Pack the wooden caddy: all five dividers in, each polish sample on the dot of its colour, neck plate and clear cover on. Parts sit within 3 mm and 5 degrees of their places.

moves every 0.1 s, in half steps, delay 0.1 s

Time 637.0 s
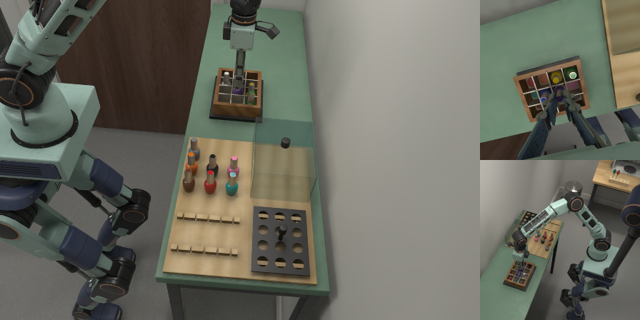C549 R511669480500600500494500400016e453560426

R500518500
R500510500500500500511
hold
hold
hold
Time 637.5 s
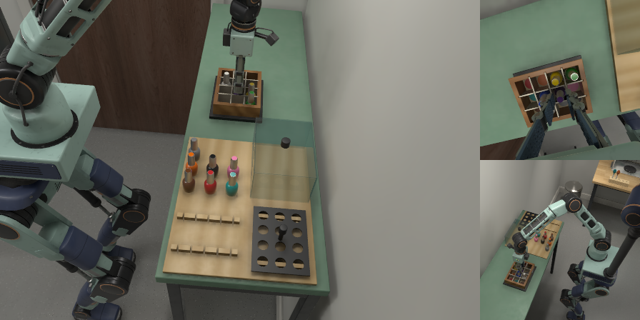C549 R511672480500600500495500400027e455561426

hold
hold
R500480500
R498460499
R494440490
R489432475
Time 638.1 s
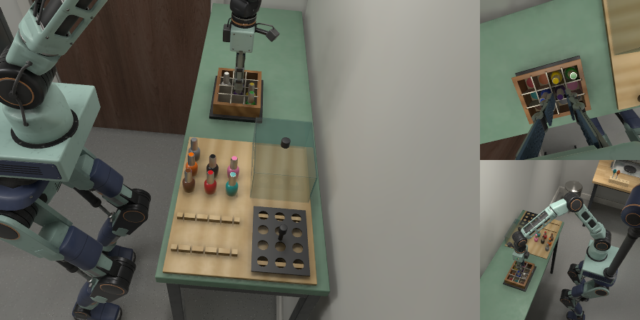C549 R511668480500600500494500400027e453559426

R473450447
R459478420
R454494405
R453498402e435466461
R452502404e436470467
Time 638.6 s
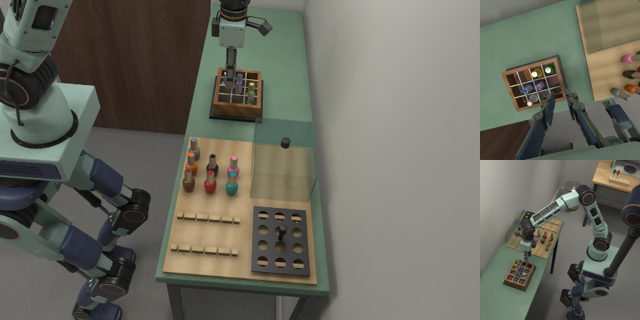C549 R503657463500600500495500400027e438549418

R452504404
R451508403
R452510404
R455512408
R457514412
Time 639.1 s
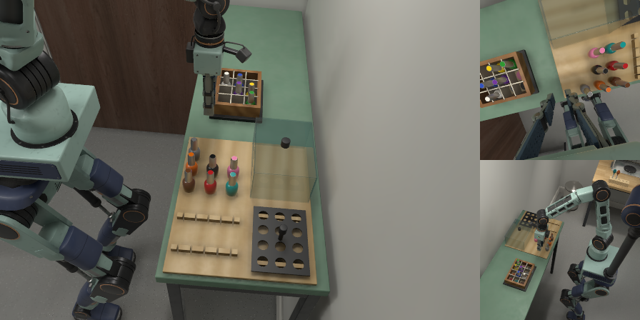C549 R490659437500600501495501400027e420541412

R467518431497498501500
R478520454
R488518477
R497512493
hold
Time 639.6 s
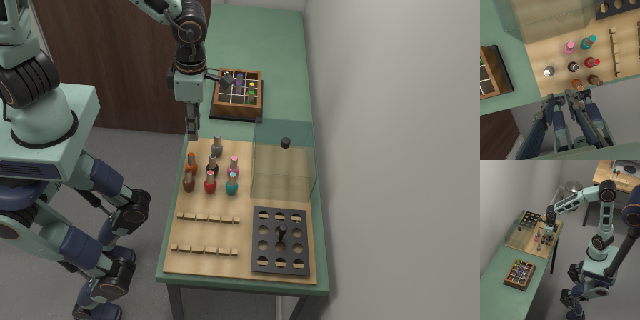C549 R482664421500600500495500400027e413540412

hold
hold
R500484500
R500468500
R498464499
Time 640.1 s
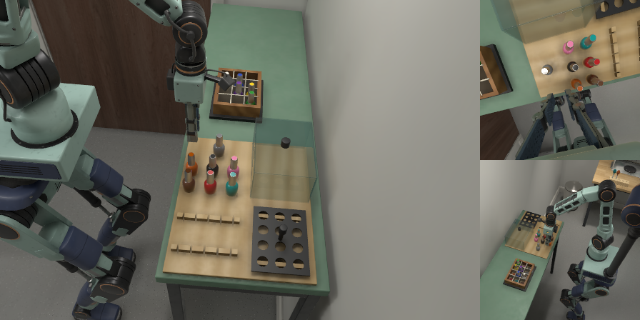C549 R482663421500600500495500400027e413540412

R497470498
hold
R498502499
hold
hold
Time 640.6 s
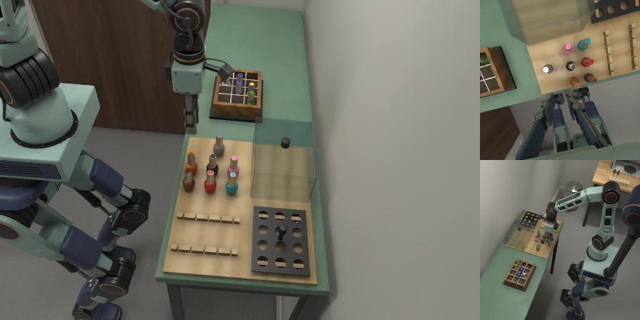C549 R482657421500600500495500400027e409539415

hold
R514494504
R531490507
R550494514
R561500518502500501500
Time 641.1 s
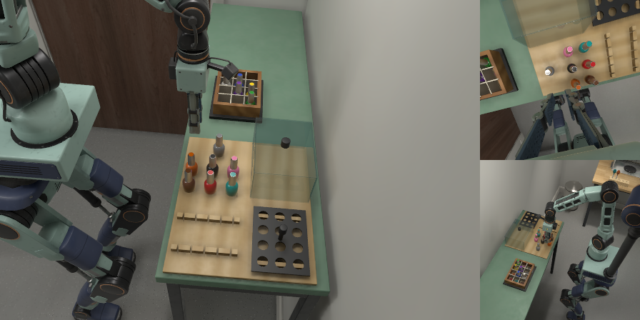C549 R485657422500600499495499400027e412539414

R556504515
R542506511
R524506507
R512504503
R504502500
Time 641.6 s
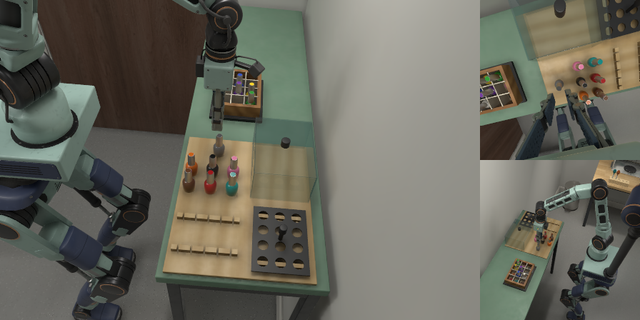C549 R497657425499600500495500400027e424543408

hold
hold
hold
R502514501
R502530501
R502544501
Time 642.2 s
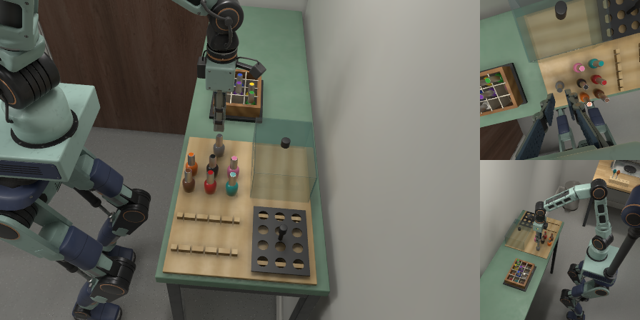C549 R498659425500600500495500400027e425544408

R502548501e527512486
R501544498e524512487
R500536500e520510491
R499524502e512506496
R500514500e507504497
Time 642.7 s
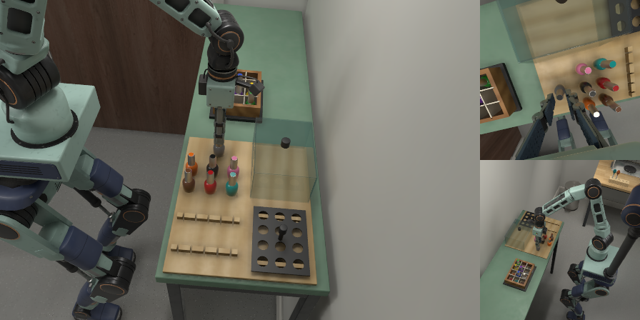C549 R498670425499600500495500400027e432547405

hold
R500502500
R500500500500500500473
hold
hold
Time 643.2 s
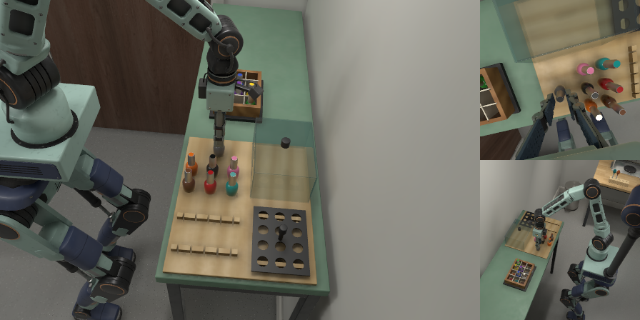C549 R498672425500600500495500400026e433547405

hold
hold
hold
hold
hold
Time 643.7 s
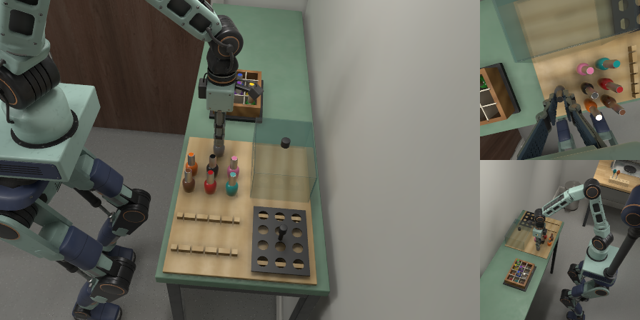C549 R498672425499600500495500400016e433547405

R500482500
R501462505
R502442524
R503432546
R503436569
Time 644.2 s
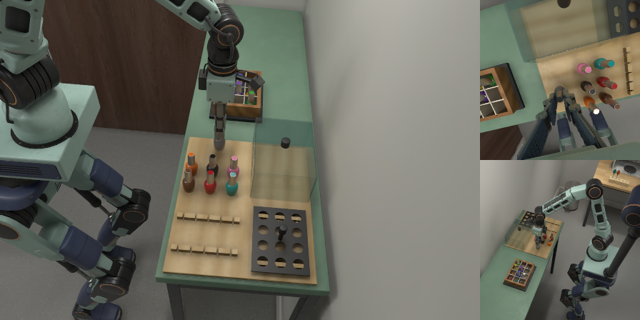C549 R499665428500600500495500400016e429545406

R503448585500500500500
R505458596
R507466602
R506476604
R506482604500502500500
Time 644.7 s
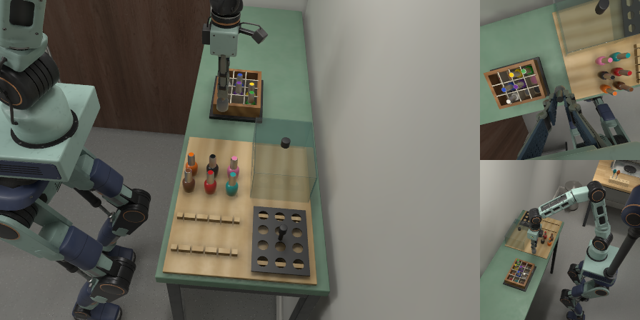C549 R500651451500600500495499400016e429544414

R506490604e541518525
R505496596
R505506578503500499500
R503512553
R502514524
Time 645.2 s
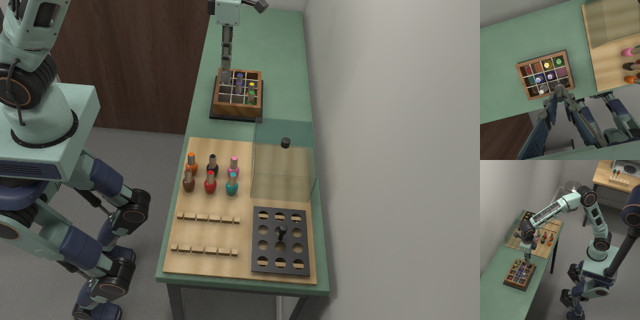C549 R501649477500600499494499400016e440549422

R500512507
hold
hold
hold
R500514500
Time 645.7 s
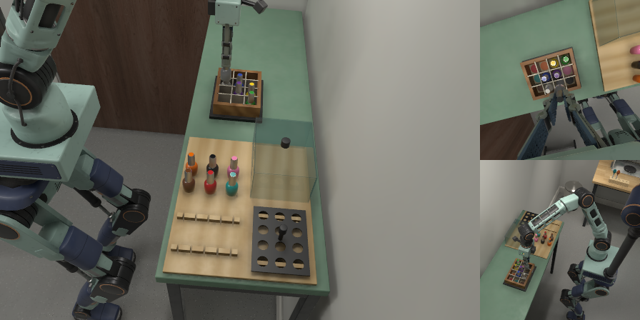C549 R501651480500600500494500400016e441551423

R501528503
R501540503
R499544502
R500540500
R500534500
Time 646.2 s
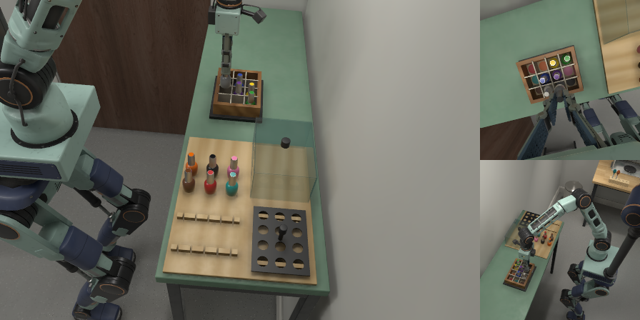C549 R501659480500600500494500400016e444553424

R500536500
R500540500
R500536500
R500528500
R500516500
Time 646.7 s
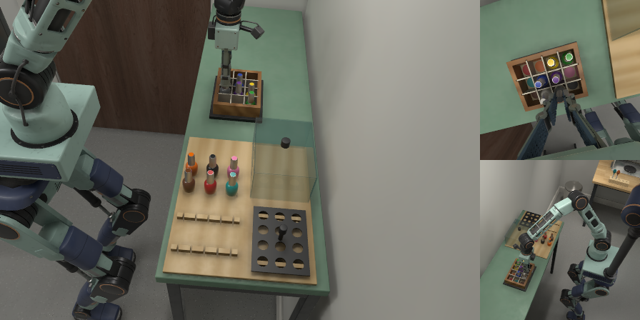C549 R501669480500600500494500400016e448556426

R500508500500500500511
R500504500
hold
hold
hold
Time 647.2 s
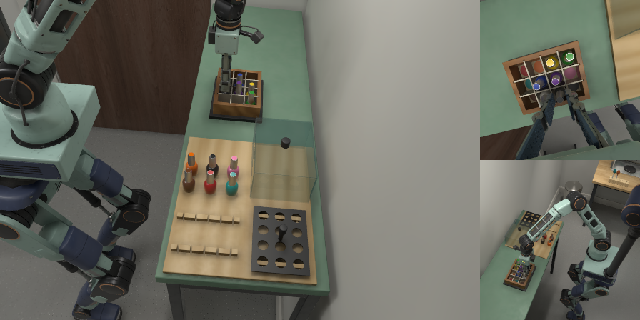C549 R501672480500600500494500400027e450556426

hold
R500482500
R498462499e487490487
R499444490
R504438474
R506456443
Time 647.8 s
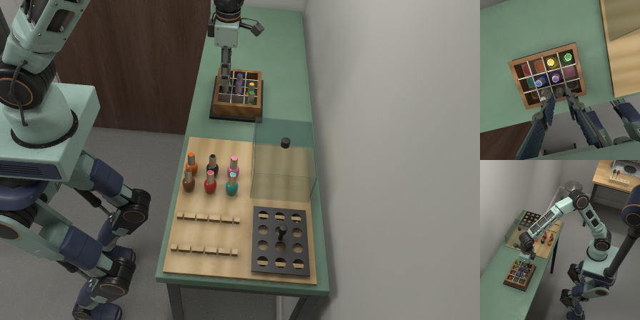C549 R501665480500600500494500400027e447554424

R508486412
R510500397
R509502398
R509502396
R510502397
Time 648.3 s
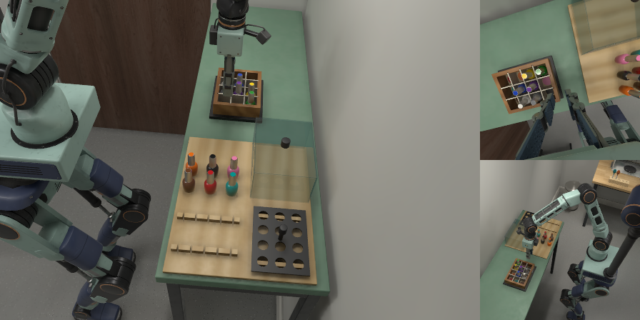C549 R503659457500600500494500400027e438549415

R511504395
R509504398500498500500e487498464
R508506400e489500463
R509506396e493502465
R508508400497500501500e495504469
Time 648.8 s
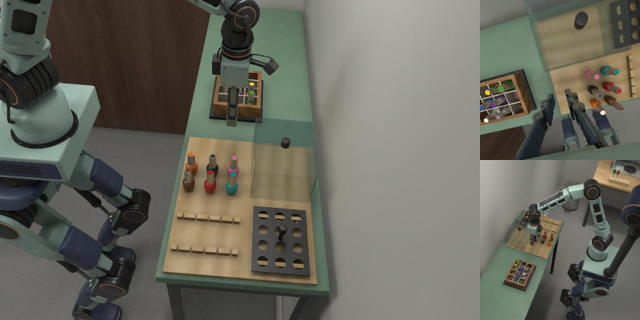C549 R506660429500600501495501400027e433547405

R509510407e499506471
R506512427e501506475
R506512448
R504512474
R501510494
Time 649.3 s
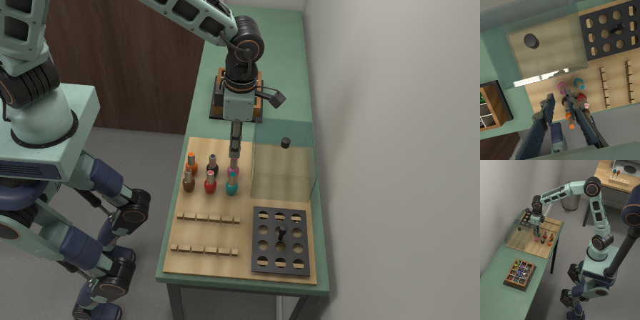C549 R508663407500600501495500400027e433549397

R499506502
hold
hold
hold
R497512501
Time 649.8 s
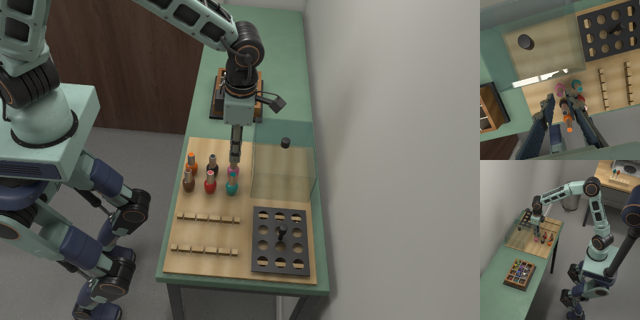C549 R508664407500600500495500400027e434549397

R496524502
R496530502
R499530502
R500524500
R500514500
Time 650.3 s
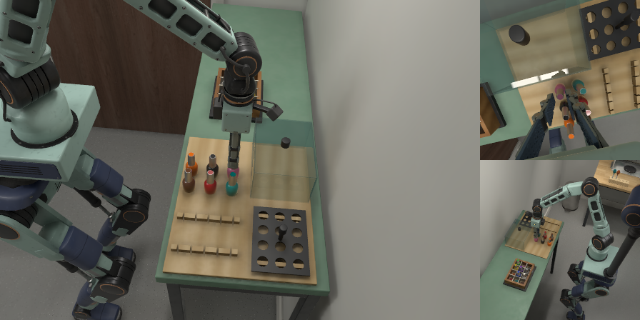C549 R508671407500600500495500400027e436551396

hold
R500502500
R500500500500500500473
R500500500
hold
hold
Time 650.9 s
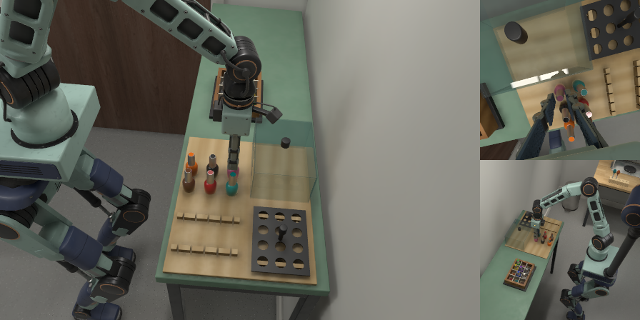C549 R508672407500600500495500400022e437551396

hold
hold
hold
hold
R500482500
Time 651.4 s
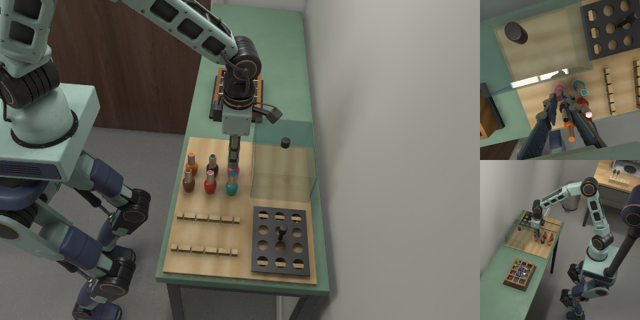C549 R508672407500600500495500400016e437551396

R501464503
R501446522
R501438545
R503440569500500500500
R504448584
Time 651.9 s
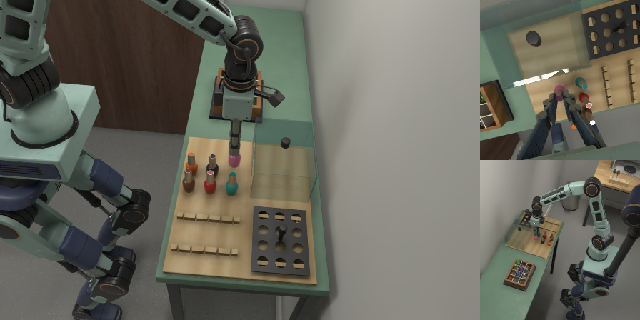C549 R508662412500600500495500400016e433548400

R503460593
R505468596
R505474601e517504522
R505480601
R503484600
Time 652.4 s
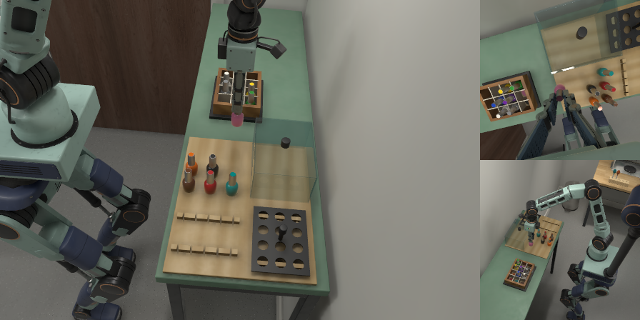C549 R509651437500600499495499400016e433547408

R504490603502502501500
R505494596
R504498591
R501506573
R502514548
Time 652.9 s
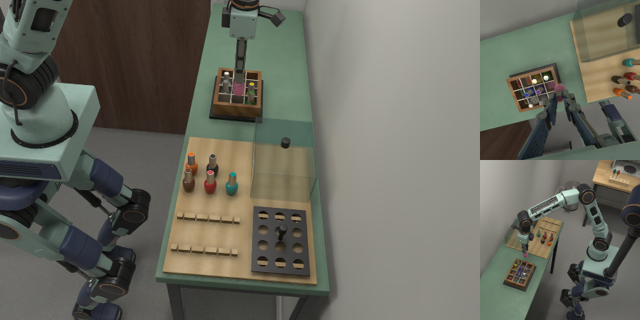C549 R510648464499600500494500400016e441550417

R503514523
R501510505
R498504499
hold
R500500500
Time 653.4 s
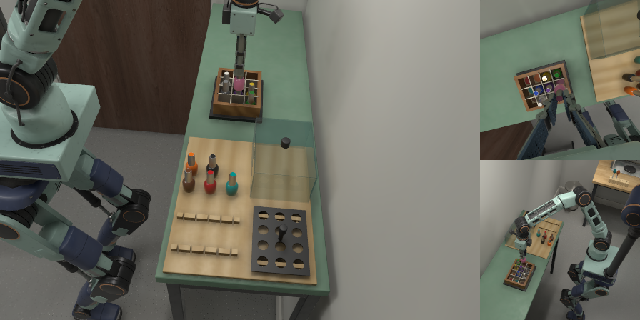C549 R510651470500600500494500400016e444552420

hold
R500502500
R499514502
R499526502
R500540500
R498546499e516512496
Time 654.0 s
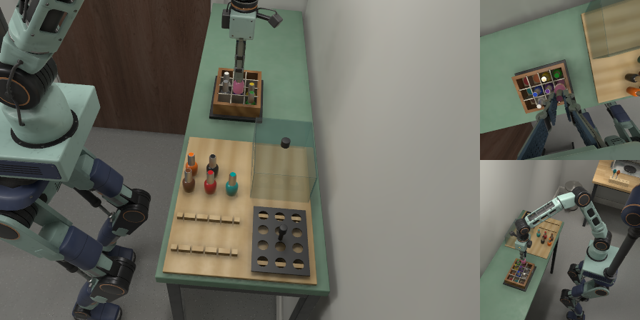C549 R510655470500600500494500400016e445553420

R498542499e516512496
R500532500e513510498
R500536500
R500540500
R500538500
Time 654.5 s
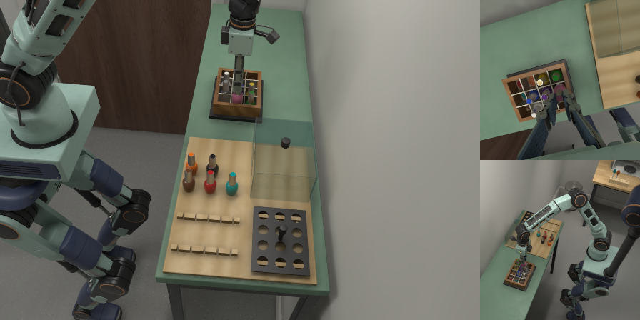C549 R510666470500600500494500400016e450556420

R500528500
R500516500
R500508500500500500511
R500504500
hold
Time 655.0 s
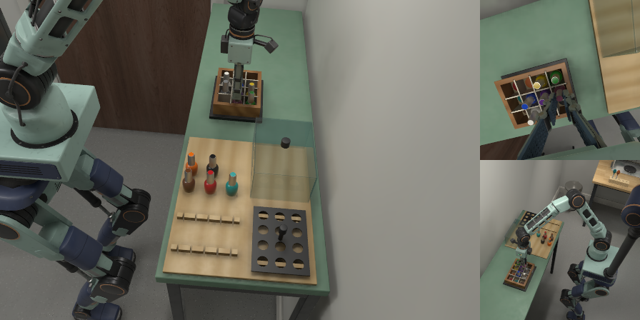C549 R510672470500600500494500400018e452558420

hold
hold
hold
R500482500
R499462497
R497444489
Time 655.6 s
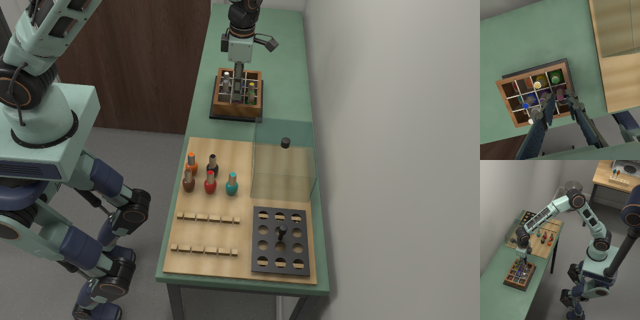C549 R510669470500600500494500400027e452558420

R495438474
R485458442
R476484411500500500500
R475498397
R475502397e454476461
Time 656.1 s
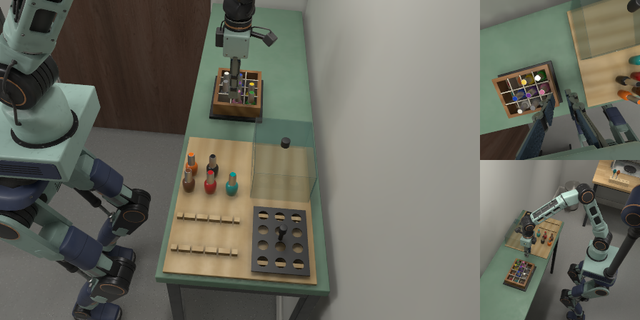C549 R506659455500600500494500400027e441550415

R474504399
R474504396
R474504399497498501500
R474506399
R475508401
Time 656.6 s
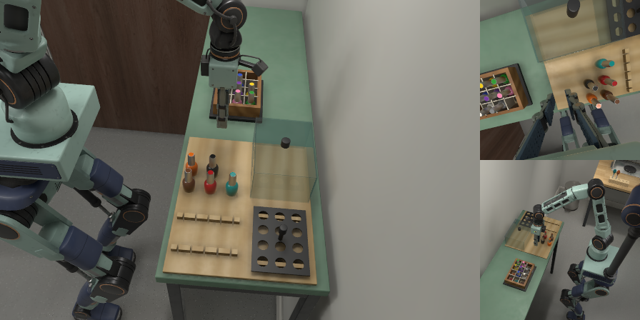C549 R499660428500600500495500400027e428545407

R477508410
R481512426
R487514448
R493512473
R498510492
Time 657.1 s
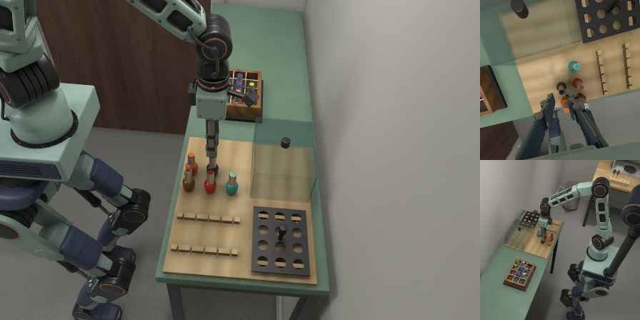C549 R494663408500600500495500400027e422543403

hold
hold
hold
R502512501
R502526501
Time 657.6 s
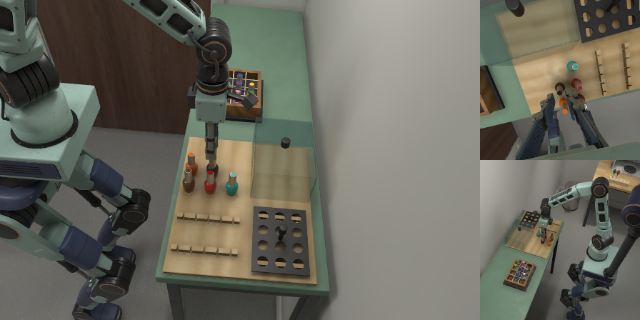C549 R494664408500600500495500400027e423543402

R500534500
R500530500
R500522500
R500514500
hold
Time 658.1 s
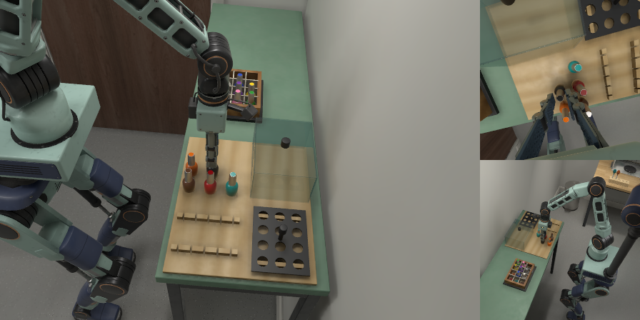C549 R495672408500600500495500400027e428546400

hold
R500500500500500500473
Re498502492
hold
hold
hold
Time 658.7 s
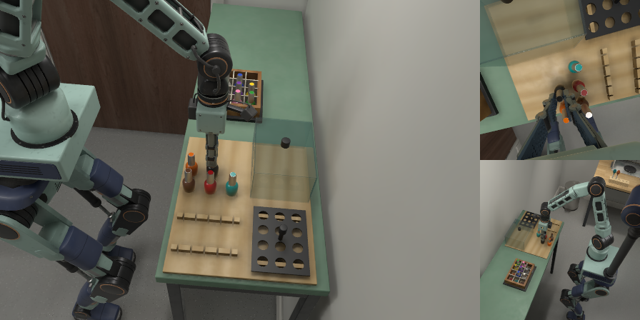C549 R495672408500600500495500400017e428546399

hold
hold
hold
R500482500
R500464504
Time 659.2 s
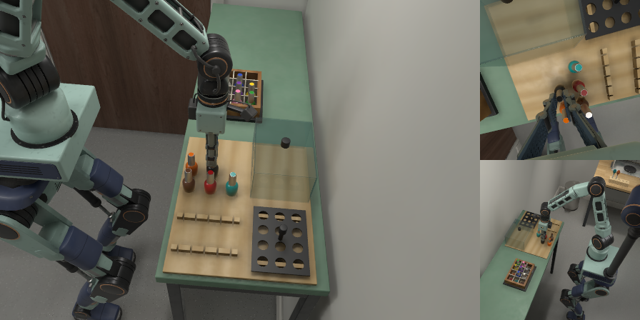C549 R495672408500600500495500400016e428546399

R501446522
R504438544
R507440567
R509450582
R510460592
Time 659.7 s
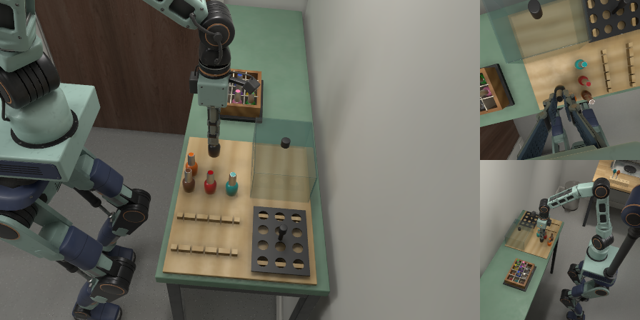C549 R495658417500600499495499400016e421542406

R510468597
R509474598
R509480601503500499500
R511484602
R509488601e539514512
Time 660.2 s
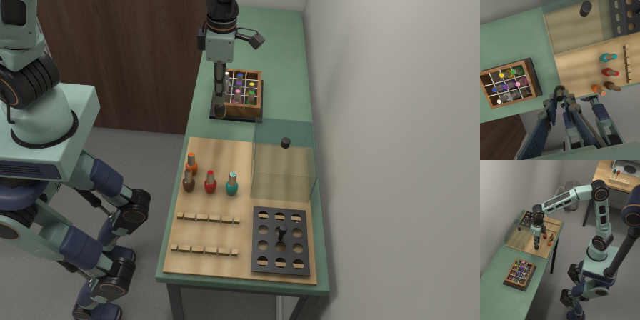C549 R498650443500600499495499400016e424543412

R509494598502502501500
R508500591
R506506571
R505512547501500498500
R501514522
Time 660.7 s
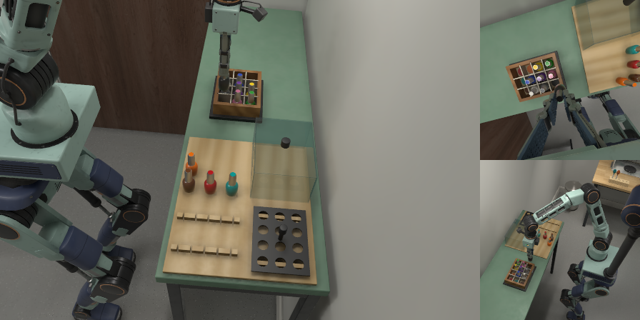C549 R500649468499600499494499400016e436547417

R501510505
R500506500
hold
R500500500
hold
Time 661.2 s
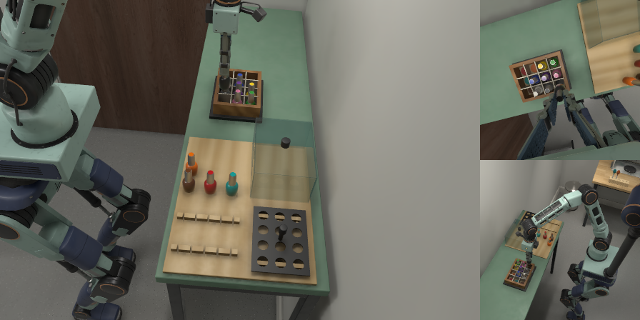C549 R500651470500600500494500400016e438548418

R500502500
R499512502
R501526503
R501540503
R500546500
R500540500
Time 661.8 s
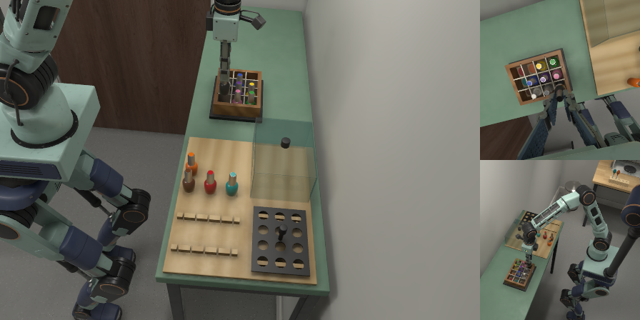C549 R500658471500600500494500400016e440550419

R500534500
R500536500
R500540500
R500536500
R498528499
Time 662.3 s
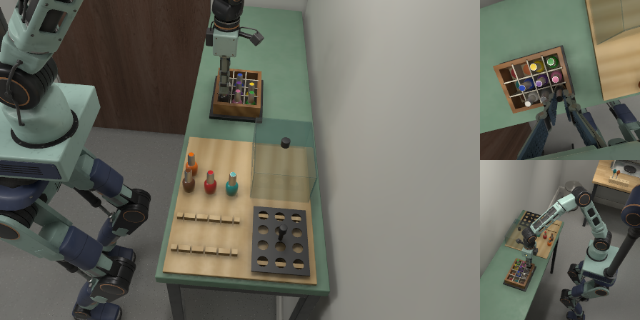C549 R500668471500600500494500400016e445553419

R498516499
R500508500500500500511e509506493
Re506504494
hold
hold
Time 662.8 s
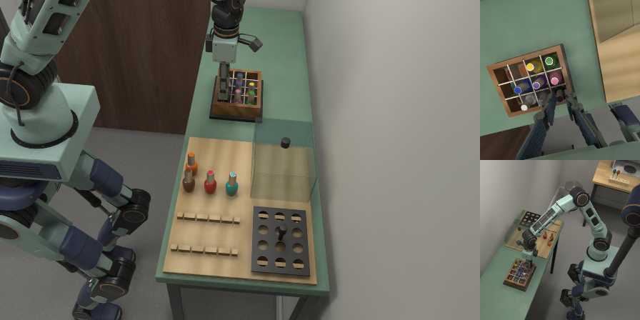C549 R500672471500600500494500400027e447554419

hold
hold
R500482500
R501460498
R497440489
R492434474
